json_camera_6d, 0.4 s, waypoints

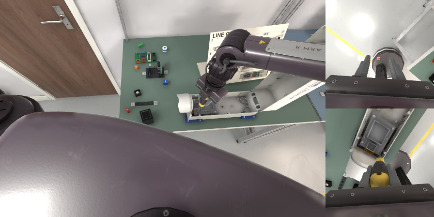R 183 -38 621, 0 41 91, 63 71 -32, 31. L -485 60 569, 0 41 91, 76 -59 27, 44. Base. Head 20 66. Camera 1599, 0 -41 -91
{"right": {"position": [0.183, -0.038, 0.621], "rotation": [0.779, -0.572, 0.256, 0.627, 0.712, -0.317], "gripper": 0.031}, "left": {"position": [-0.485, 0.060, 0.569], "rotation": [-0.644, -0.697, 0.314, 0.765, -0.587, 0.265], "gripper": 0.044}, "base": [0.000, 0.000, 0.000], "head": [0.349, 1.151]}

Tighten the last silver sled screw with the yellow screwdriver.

{"right": {"position": [0.183, -0.039, 0.625], "rotation": [0.971, 0.219, -0.095, -0.239, 0.886, -0.397], "gripper": 0.000}, "left": {"position": [-0.486, 0.060, 0.568], "rotation": [-0.649, -0.690, 0.321, 0.761, -0.595, 0.259], "gripper": 0.044}, "base": [0.000, 0.000, 0.000], "head": [0.348, 1.151]}
